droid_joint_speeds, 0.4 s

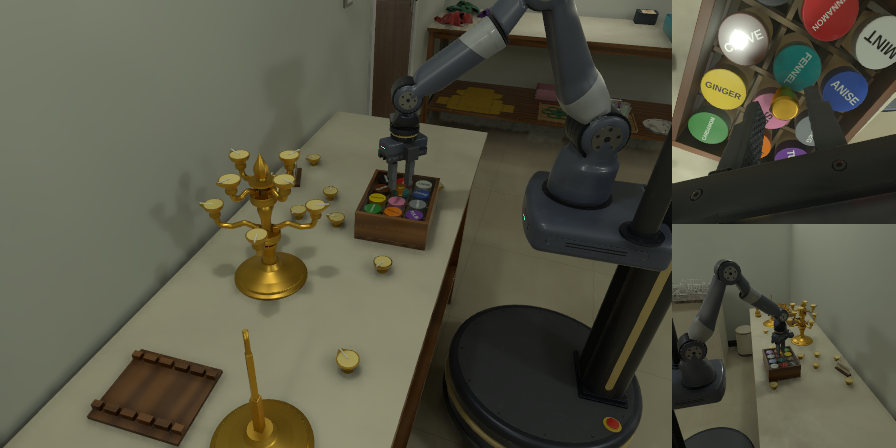R joints -15 37 91 2 51 59, 486 117 112, -1 2 -100, -71 -71 -1, 36. Torso joints 507. Base. Camera 321 1194 729, 24 -79 -57, -96 -30 0

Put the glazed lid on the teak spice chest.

[0.01, -0.63, 0.34, -0.01, 0.29, 0.00, 0.67, 0.000, 0.000, 0.000, 0.000]
